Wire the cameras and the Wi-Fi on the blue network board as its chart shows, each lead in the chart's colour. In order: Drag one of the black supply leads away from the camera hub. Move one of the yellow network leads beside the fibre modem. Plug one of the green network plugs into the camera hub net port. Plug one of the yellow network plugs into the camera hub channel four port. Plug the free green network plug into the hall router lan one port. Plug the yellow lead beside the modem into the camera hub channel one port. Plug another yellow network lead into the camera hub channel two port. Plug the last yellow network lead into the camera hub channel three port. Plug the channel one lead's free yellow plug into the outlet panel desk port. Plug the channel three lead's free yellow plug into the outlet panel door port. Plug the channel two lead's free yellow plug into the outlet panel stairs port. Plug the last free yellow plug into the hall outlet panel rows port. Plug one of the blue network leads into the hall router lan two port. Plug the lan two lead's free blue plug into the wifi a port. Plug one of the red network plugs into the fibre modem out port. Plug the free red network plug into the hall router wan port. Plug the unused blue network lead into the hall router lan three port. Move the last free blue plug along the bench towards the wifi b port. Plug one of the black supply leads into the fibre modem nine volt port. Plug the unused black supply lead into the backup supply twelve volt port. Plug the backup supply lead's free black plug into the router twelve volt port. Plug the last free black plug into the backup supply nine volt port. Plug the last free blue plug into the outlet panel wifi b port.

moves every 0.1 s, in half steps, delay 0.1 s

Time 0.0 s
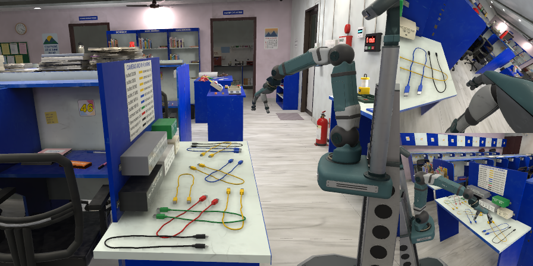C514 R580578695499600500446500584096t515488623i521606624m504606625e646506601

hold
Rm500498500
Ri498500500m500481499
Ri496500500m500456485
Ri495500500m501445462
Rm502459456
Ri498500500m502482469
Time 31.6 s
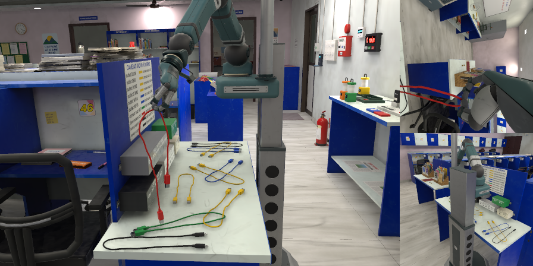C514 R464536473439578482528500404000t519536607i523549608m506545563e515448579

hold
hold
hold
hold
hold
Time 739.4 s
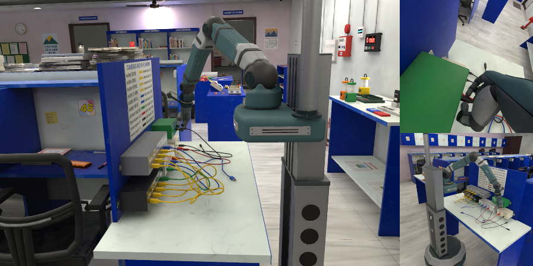C514 R469597660465585461528549583008t517531606i518563607m506544567e515475602

R522468504500504500500t501499500m500499505
R534462499500506500500m500499504
R548462494500508500500m500499503
R553468490500508500500
R545476491500508500500m500500501
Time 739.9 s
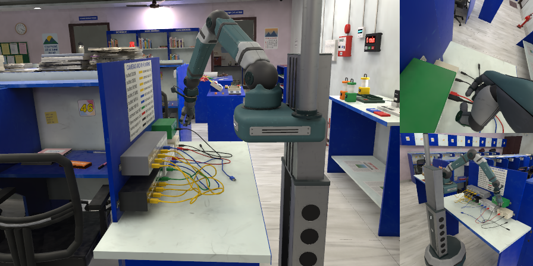C514 R477588660463585463532549581009t518530606i518564608m506543574e521467599

R530484494
R514492497
R506498500
hold
hold
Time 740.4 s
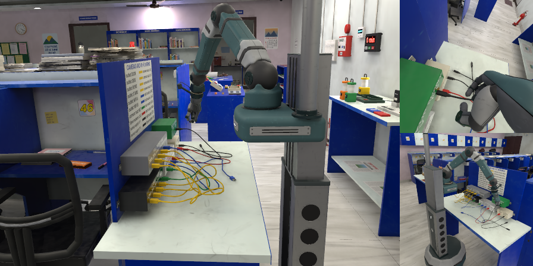C514 R483586659462585464534549581009t518530606i518564608m506543574e524464597

R513504511504492500500t500505500i500495500
R530512524512482499500
R549526538522466496500i500495500
R562542550529450490500t500502500i500496500
R564560553537438485500
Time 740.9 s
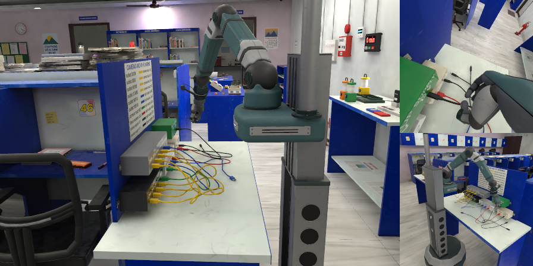C514 R490589665470590468520539590002t518534606i518559608m506543574e527467601

R558576552541432479500t500502500
R539588545544428475500t500499500i500499499
R519598541544428471500t500501499i500497498m500500499
R495604535544428469500t500501500i500500499m500501500
R478608528542432467500t500502499i500498499m500500499
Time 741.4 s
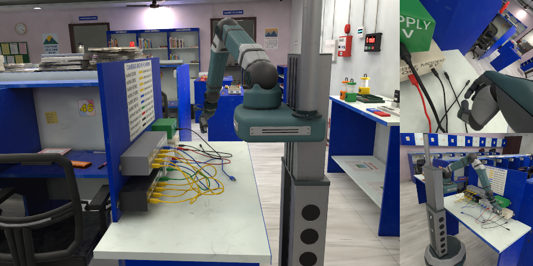C514 R501611678504600494465507594000t518536606i519556607m506543574e527484613

R475596518532448474500t501504498i501496498m500500497
R481580509523466482500t501505497i501494497
R488560505513482491500t500500501i500502501m500500502
R494544500m500500502
R496526498i499504502m500500502
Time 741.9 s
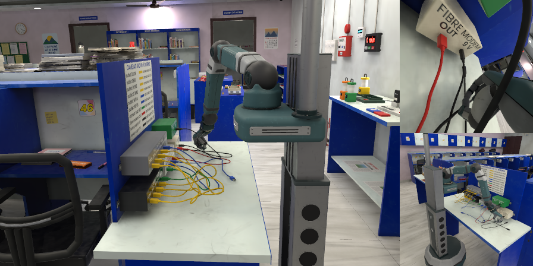C514 R498632683519596519436498576000t518539605i519554606m506543573e522502618

R498514498m500500501
hold
hold
hold
R510500505500504500500
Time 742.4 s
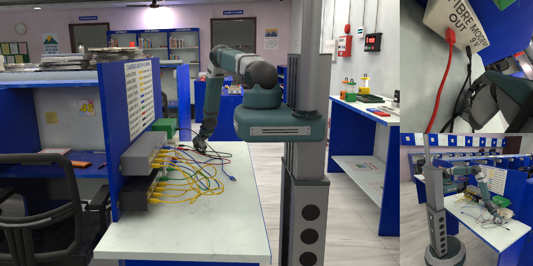C514 R498634683519596519436497576000t518538606i519556607m506543574e522503618

R525500510500506500500
R541500517500508500500t499499501
R552500520500510500500
R556502522500512500500
R558502522500512500500
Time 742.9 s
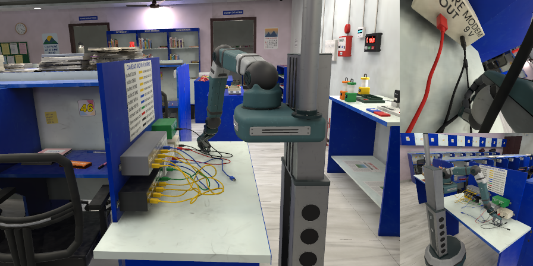C514 R506634686520596518441497581000t517537606i519557608m506543574e528504620

R558500522500512500500
R560502522500510500500
R560502522500510500500
R558500520500510500500
R549500516500510500500t500499501i500500501
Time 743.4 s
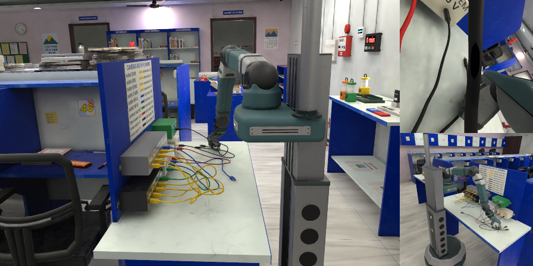C514 R521634691522596516449497586000t517538606i519557607m506543574e536504623

R537502513500506500500
R521502508
hold
R502502500500500500500
Rt501499500
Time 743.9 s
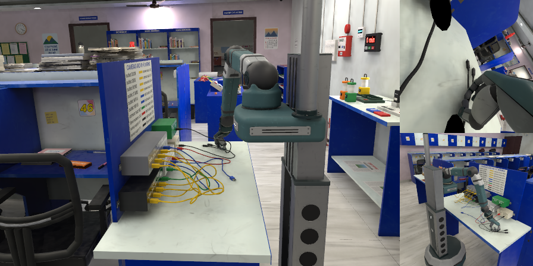C514 R527634694522596515453497588000t517537607i519556608m506543574e538505623

Ri500501500
R502500498t501493500i499507500
R500492498t499486499i497517500
R498480500t499483499i497518499
R494462500t499490500i499509499
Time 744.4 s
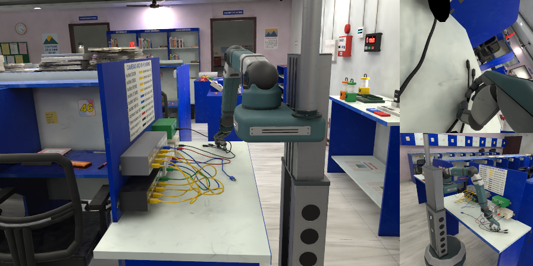C514 R527633693522596515453497588012t518528606i517567608m506543574e538503623

R492446499500498500500t499498501i500500499
R492438497i500497501
R492440497t500502500
R494454496
R496470498i500499500
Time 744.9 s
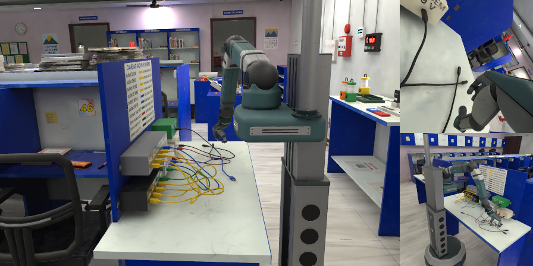C514 R525620693522596515452497588019t517523607i517571608m506543574e538491619

R498486498
hold
hold
hold
B495500499
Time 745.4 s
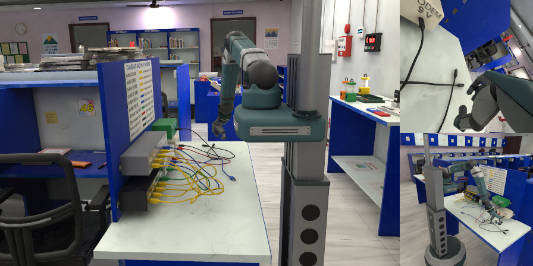C514 R525617693522596515452497588018t517524606i517570608m506543574e538489618

B483500498
B467500495
R506498500500500500500 B456500493
B455500493
B463500494
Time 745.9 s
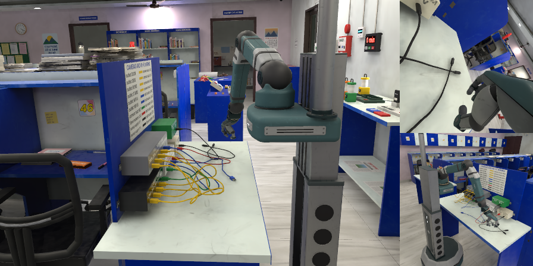C514 R543617692522596515453497588018t517524606i517570608m506543574e555489618

B479500496
hold
hold
hold
hold
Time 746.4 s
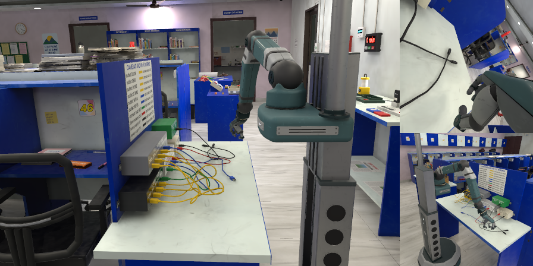C514 R549617692522596514453498588018t517524606i517570608m506543574e561489617

R491492507502494498500 B500500500
R471484515505486493500
R449480529509476487500
R432482541512468483500
R415496552516462480500
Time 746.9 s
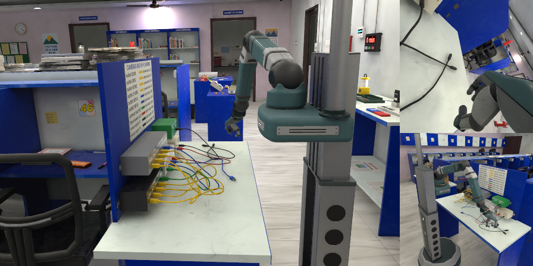C514 R540613698527593524440497580018t517524606i517570608m506543574e556490617

R407516555518460478500
R411534553520462478500
R422544544518466480500
R443540530515474485500
R464532518511484491500
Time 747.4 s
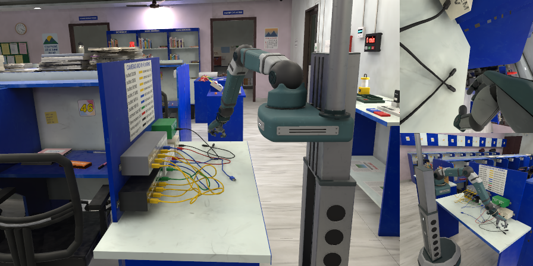C514 R521621711532583546418500557018t517524606i517570608m506543574e547507619

R483516508
R492506501502498500500
hold
hold
hold
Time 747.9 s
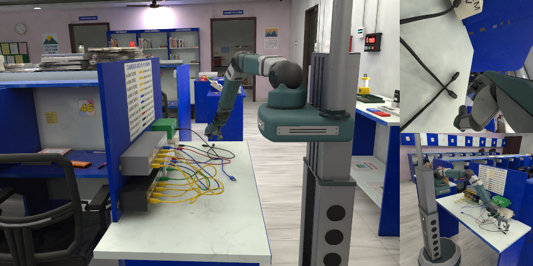C514 R518623712532581549416500555018t517524606i517570608m506543574e546511619

R496508504t501504500i501495500
R491516511500498500500
R487528511t500504500
R489532511502498500500t499500500i500499499
R493534507t500503499i501495498m500500498
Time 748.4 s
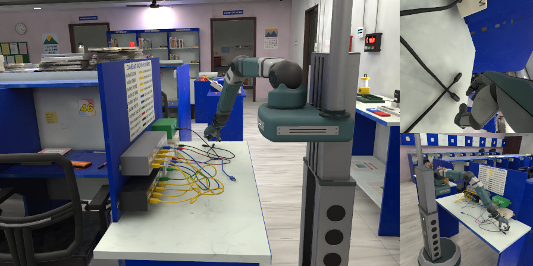C514 R517627714532581549416500554012t518527606i518565608m506543574e545515619

R496534502t500499500i500499500m500501500
R498528498t500503499i500496499m500500498
R500520498t500500501i499503501m500500501
R500510500
R500504500
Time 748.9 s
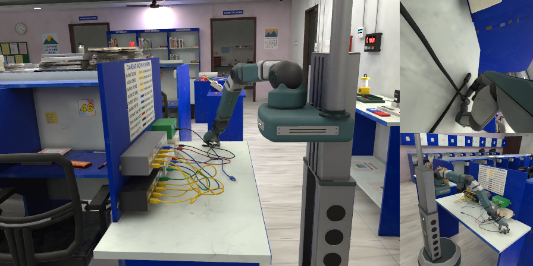C514 R516634715532581550416500554010t517529606i518564607m507543574e545524620

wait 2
Rt501504500i501496500
hold
Rt501504500i501495500
Rt500503500i500495500
hold
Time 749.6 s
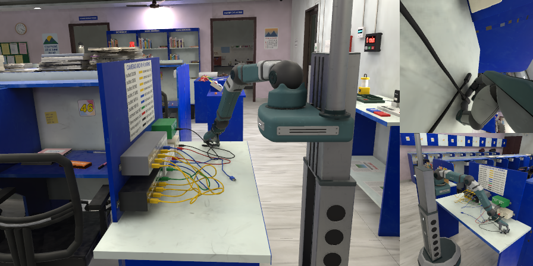C514 R516634715532581550416499554005t518533606i518561607m506543574e545524620

Rt500498500i500498500
Rt500500499i500498499m500500499
Rt501504497i501495497m500500497
Rt501509496i502491496
Rm500500497
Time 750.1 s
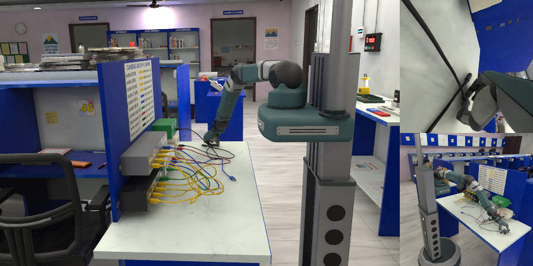C514 R516634715532581550416499554002t518534605i518558607m507543572e545524620

R500496498m500500497
R500488498i501491496m500500497
R500472500t501506497i501492496m500500497
R500454502t500504499i500495498m500500497
R502450500t500503499i501496498m500500497
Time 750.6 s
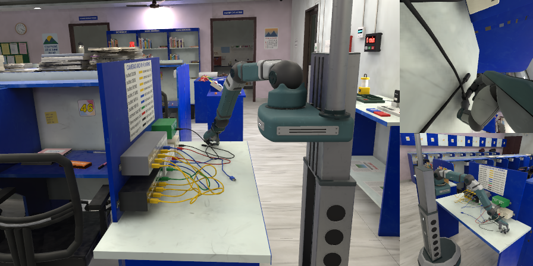C514 R516630714532581550416499554002t518534606i519558608m507544568e545519620

R502460500m500500497
R500476500
Rm500501498
R500498500
hold
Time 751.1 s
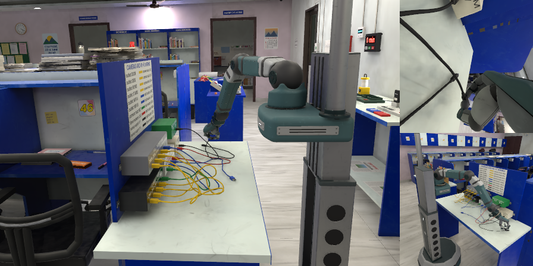C514 R516623714532581550416500554002t518534606i519558608m507544563e545513619

hold
R512492497494506503500
R523482492489514509500
R543466486482526518500
R558454480476538522500
R572444477472546527500t500504499i501494497
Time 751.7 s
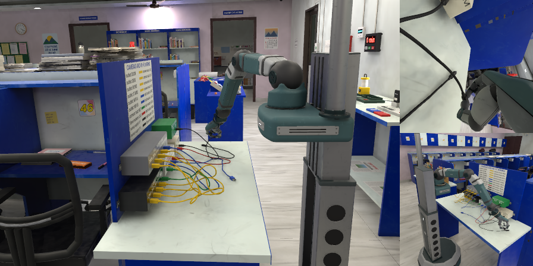C514 R522619712530587538424498565002t518534606i519558608m507545563e549504619

R578444472471550529500t500505498
R579446466471554529500t500506498i501493496
R579448462468554527500t500507497i501492496
R578452454468556525500t500508497i501491495
R577458448468556523500t501509496i502490494
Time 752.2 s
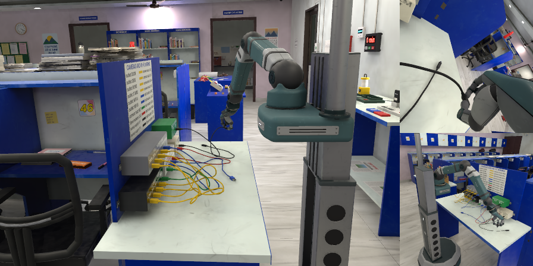C514 R540605702516599503460503592002t518534606i519557608m507545563e559486616

R579462444470558523500
R579462442470560521500
R577462440470562521500
R572464439470562519500
R564470432469564517500
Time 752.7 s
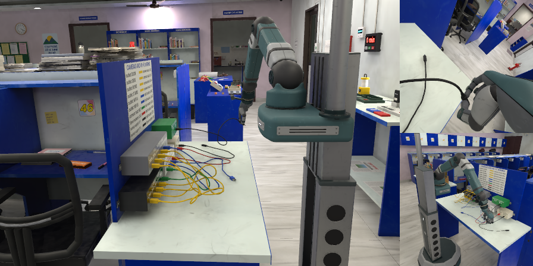C514 R558595686490597476509525597001t518534606i521557608m507545563e569473609

R555476422469564515500
R544482411469566515500
R535488406469566511500
R527492407469564509500
R524494415471558507500
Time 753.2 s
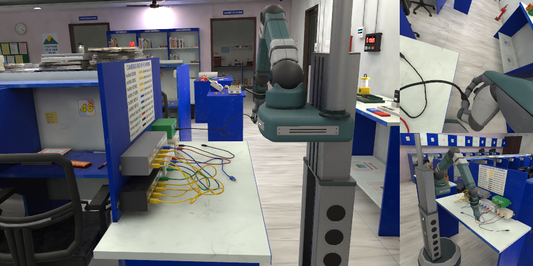C514 R568590667463587467549548572001t518535606i521557608m507545563e574465603

R518494436478544504500
R512496457484528502500
R506498477490514501500t501507497i499492494m500501499
Rt501504498i499494496
Rt501503499i499495497
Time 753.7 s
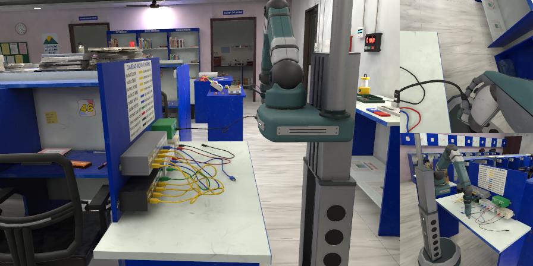C514 R571589652449580468568560543002t518534606i520557608m507545563e577460599

R500500500500500500500i501495497
hold
hold
hold
hold
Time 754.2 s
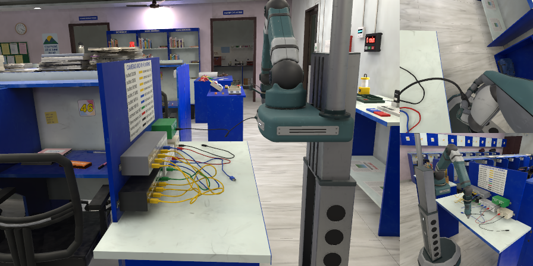C514 R571589652449580468568560542003t518534606i518557608m507546562e577460599

hold
hold
hold
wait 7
R493504487496508500500
R485508469490518501500
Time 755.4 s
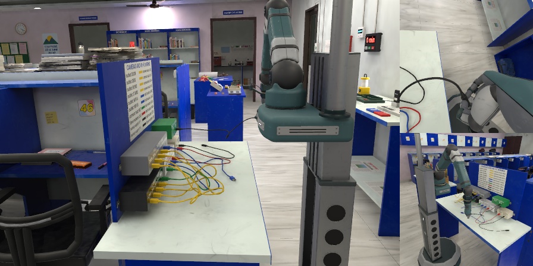C514 R571589652449580468568560542003t518534606i518557608m507546562e577460599

R471514447484530500500
R461518427478538496500
R454520414473544493500
R451522410473546489500
R448526415472540485500t500505498i501494497
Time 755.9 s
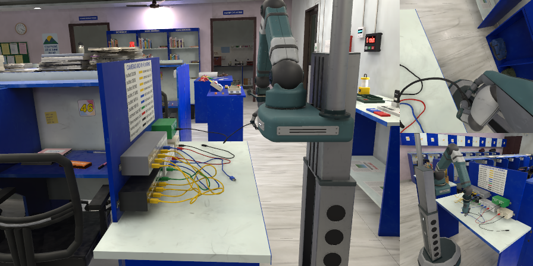C514 R562593635442576472578562508003t518534606i518557608m507546562e571459598

R442532421474532482500t500504498i501495497
R435540432478522482500t500505498i501494497
R428544443482514480500t500506498i502493496
R425548449484508479500t500507497
R423550453486504477500t500508497i502492495
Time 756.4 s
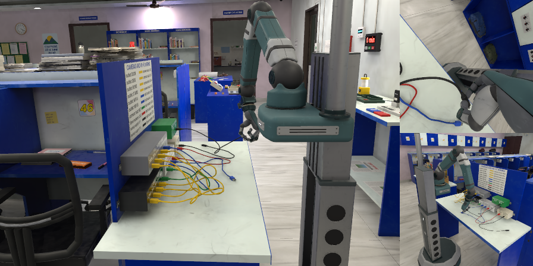C514 R545603617448580470586547478002t518534606i519557608m507546562e554466601

R423550455488502477500t500509496i501491494
R422550457492500475500i501490494
R420550461496498476500
R417550468498496478500
R413548474498494478500
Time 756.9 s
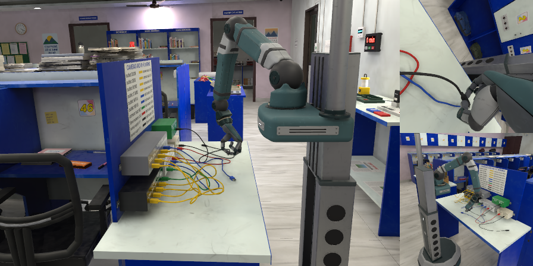C514 R524616605467587463593525475002t518534606i520557608m507546562e530481600

R414548480500494480500
R426548485500494484500
R443550487501496490500
R467546493501498494500
R486540499t501508497i501491495
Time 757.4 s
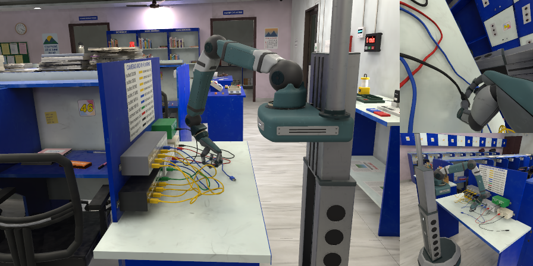C514 R505629600483591462597510480002t518534606i520557608m507546562e513498595

R498526502t500507497i500492495
R500516502t500504499i500495497
Rt500503499
hold
Rt500505498i501494497
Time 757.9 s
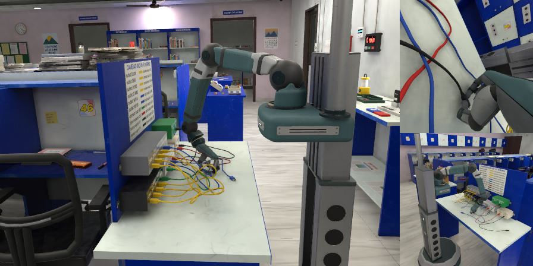C514 R504634600483591463597510480002t518534607i519557608m507546562e512502596

Rt501506497i501493496
R500500500500500500500t500507497i501492496
hold
hold
hold
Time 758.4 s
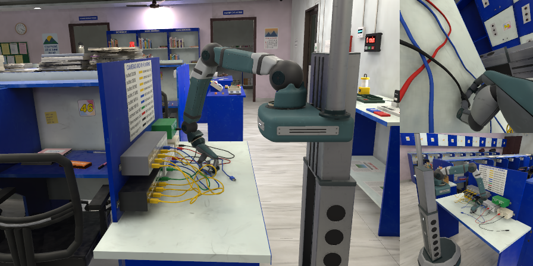C514 R504634600483591463597509480002t518534606i518557608m507546562e512502596

Rt500506497i501494496
Rt500503499i500497498
R502502502t500499500i500501500
Rt500497500i500503500
Rt500495501i499504500
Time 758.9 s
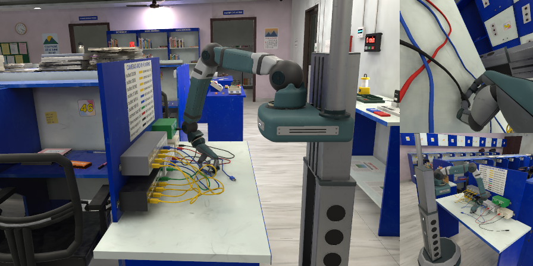C514 R504634600483591463597510480004t518533607i518558608m507546562e512502596

hold
Rt500499500
Rt500501499i499503501
hold
hold
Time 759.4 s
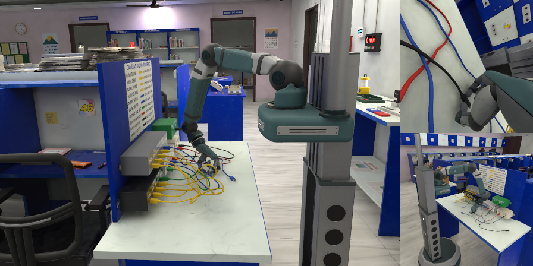C514 R504634600483591463597510480009t518530606i518562607m507546562e513502596

R500500500
Ri500502501
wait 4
Ri499501501
hold
hold
Rt499493500i498510500m500499504
R502496500i498512500m500498507
R502486500t499495500i498512500m500498507
R502474502500498504500i500504500m500499507
R502462502497488514500i501498500m500500505
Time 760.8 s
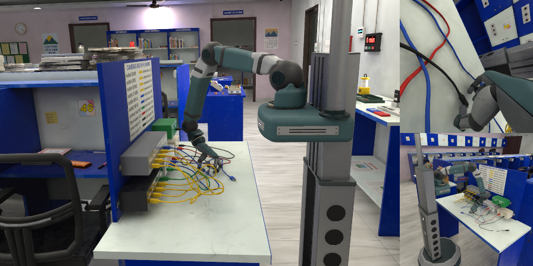C514 R504631600483591463597511480020t517524606i516574608m507543570e513499595

R506456499496474524500i501496500
R510462497494458541500
R514470497497442551500m500500501
R516474496499432554500
R516474496505426552500
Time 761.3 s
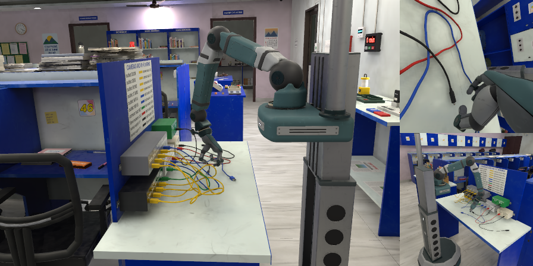C514 R507622599469581450588545518018t517524606i517571608m507543574e521483594

R516474496509422549500
R516476496514420543500
R512480499520418538500
R508486501523414534500
R502496502529412529500
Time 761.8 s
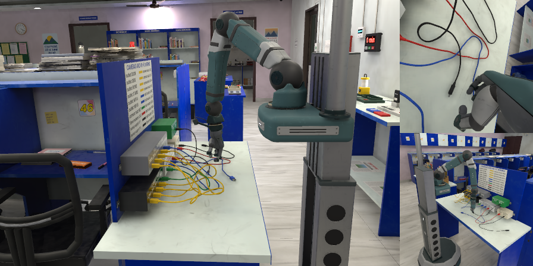C514 R510616598481578441532562571018t517524606i517571608m507543574e528471592

R496504504533410525500
R492512505538408518500
R488516505542408514500
R488516503545408512500
R486516503551410507500
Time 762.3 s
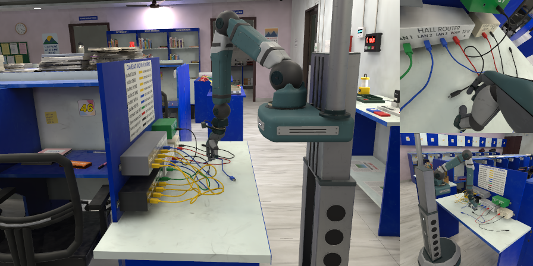C514 R510619601506592462462537585018t517524606i517571608m507543574e527472591

R488516503555412503500
R488516501558414498500
R488516501562416496500
R488516499562424494500
R490512499550442493500
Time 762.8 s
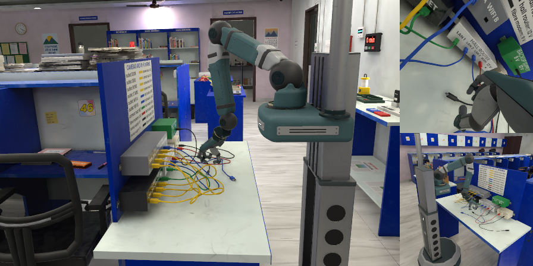C514 R507623604513595527407503537018t517524606i517570608m507543574e518484592

R494508501536462495500
R496504500520480498500
hold
hold
hold
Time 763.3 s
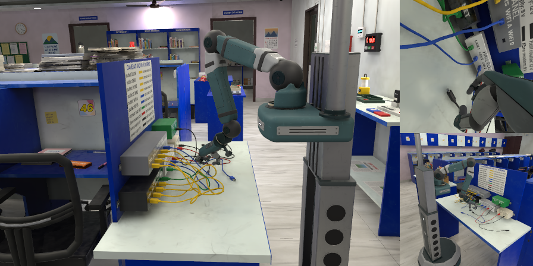C514 R506624605509589545402500519018t517524606i517570608m507543574e515489593

hold
R496512500t500504500i500495500
R494524501
R494534501500498500500i500495500
R496538500t500502500
R498536500t500498500
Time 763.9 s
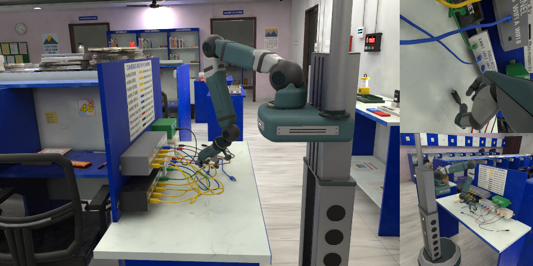C514 R505629605509589545402500519012t517527606i517565608m507543574e514494593

R500528500t501501499i501496498m500500499
R500514500t500499499i500499499m499500500
Rt500504499i500497499m500500499
Rt500501501i499502501m500500501
hold
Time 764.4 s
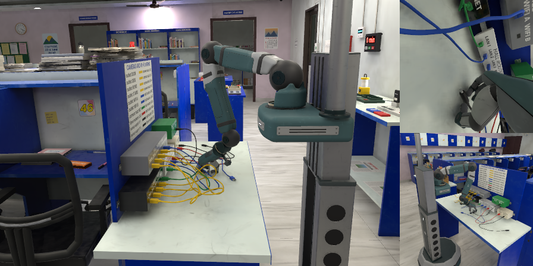C514 R505634605509589545402500519009t517529606i518563607m506543573e512500595

Rt500504501i500496501
Rt500505500i500496501
Ri500495500
Rt500503500i500495500
Ri500495500
Rt500498499i500499499
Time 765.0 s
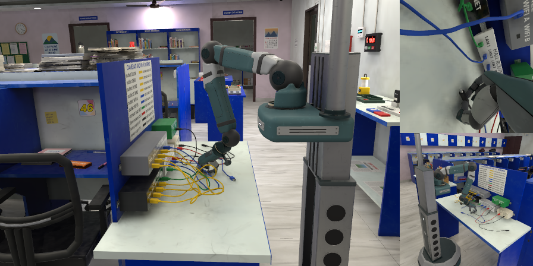C514 R505634605509589545402500519002t517534607i518559608m506543574e512500595

Rt500499499i500499499m500500498
Rm500500497
R500502500498502500500t501503499i501498500m500500497
R500502500492510503500i500498500m500500497
R502502502482520506500m500500497
